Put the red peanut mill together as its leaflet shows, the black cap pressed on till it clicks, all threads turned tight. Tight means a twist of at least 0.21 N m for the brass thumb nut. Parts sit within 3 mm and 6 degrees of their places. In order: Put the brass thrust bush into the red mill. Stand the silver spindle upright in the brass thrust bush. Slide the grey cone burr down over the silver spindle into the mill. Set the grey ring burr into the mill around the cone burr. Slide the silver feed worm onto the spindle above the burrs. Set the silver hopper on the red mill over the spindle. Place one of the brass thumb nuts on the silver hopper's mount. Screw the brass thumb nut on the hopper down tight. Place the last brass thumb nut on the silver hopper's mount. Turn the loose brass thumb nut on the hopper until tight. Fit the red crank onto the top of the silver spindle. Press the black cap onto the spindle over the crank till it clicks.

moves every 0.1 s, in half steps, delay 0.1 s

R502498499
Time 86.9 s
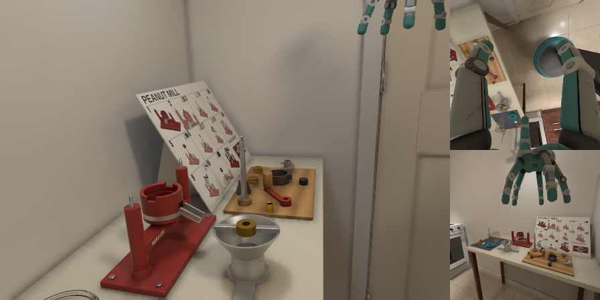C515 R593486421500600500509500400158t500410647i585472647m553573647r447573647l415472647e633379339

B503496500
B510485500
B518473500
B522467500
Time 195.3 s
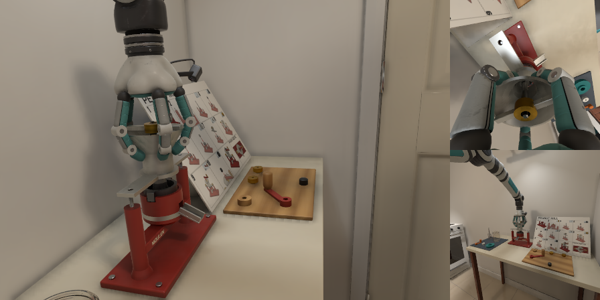C515 R468532379501600498485498401047t500468645i528491645m519525645r482526645l470491645e556425354

R503516500
R503516500
R502508499
R502500499
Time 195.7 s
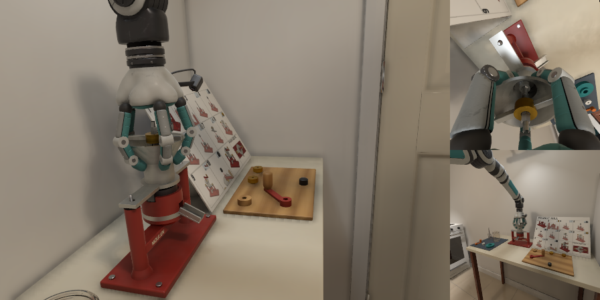C515 R468537379501600498485498401047t500468645i528491645m519525645r482526645l470491645e555427354

hold
Rm486486491l521510489
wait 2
Rl520509489
R503498500t500506498i485507493m489488494r509487494l516508493
Rt500502499i494503498m496495498r504495498l506503498
R503496500t500499500i500500501m500500501r500500501l500500501
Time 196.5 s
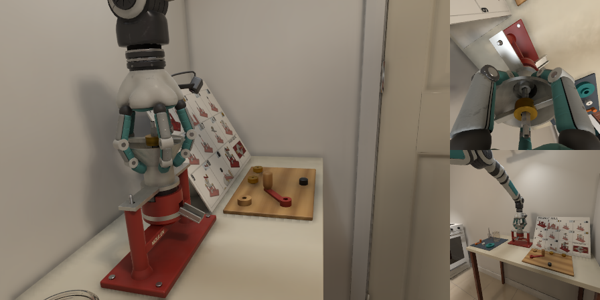C515 R468537379500600498485498401048t500468645i529491645m519526645r481527645l470491645e555427354

Ri501500500m500501500r500501500l499500500
R503494500
Rt500499500i500500499m500500499r500500499l500500499
R502492499t500498500i502499500m501502500r499501500l498499500
Rt500493500i509497500m504506500r496505500l493497500
R502494499t500487501i515495501m508511501r492510501l487496501
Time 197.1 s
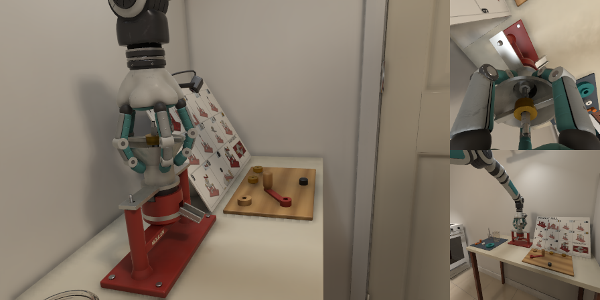C515 R468537379501600498485498401052t500465645i531490646m520527645r480528645l468490645e555427354

R503494500t500482501i515495501m510513501r489513501l487496501
Rt500485501i513495501m508511501r491511501l488496501
R503496500t500489500i511496500m507509500r493509500l489496500
Rt500492500i511496500m506509500r494508500l489496500
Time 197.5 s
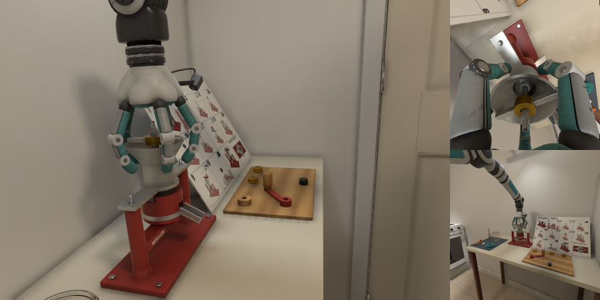C515 R468536379500600498485498401085t500448646i546485647m529540646r470540647l454485647e555427354

R503496500t500491500i511496500m507509500r494509500l488496500
R503496500i508497500m505507500
Rr497504500
R502492499
